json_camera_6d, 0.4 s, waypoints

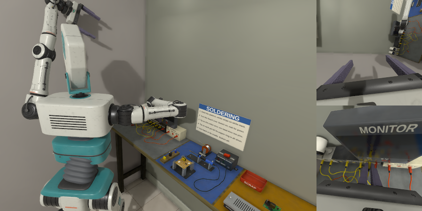R 12 127 1390, 23 60 76, 64 50 -59, 10. L -416 -518 1080, 65 24 72, -15 97 -19, 128. Base. Camera 1516, 4 -94 -34
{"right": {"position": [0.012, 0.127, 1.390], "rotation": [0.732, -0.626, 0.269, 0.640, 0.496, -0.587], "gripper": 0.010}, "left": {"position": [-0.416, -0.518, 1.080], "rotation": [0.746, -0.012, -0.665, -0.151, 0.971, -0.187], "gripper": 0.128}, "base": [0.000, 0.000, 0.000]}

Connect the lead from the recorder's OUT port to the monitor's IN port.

{"right": {"position": [0.030, 0.122, 1.405], "rotation": [0.729, -0.629, 0.269, 0.643, 0.496, -0.584], "gripper": 0.000}, "left": {"position": [-0.415, -0.518, 1.079], "rotation": [0.742, -0.021, -0.670, -0.140, 0.973, -0.186], "gripper": 0.128}, "base": [0.000, 0.000, 0.000]}
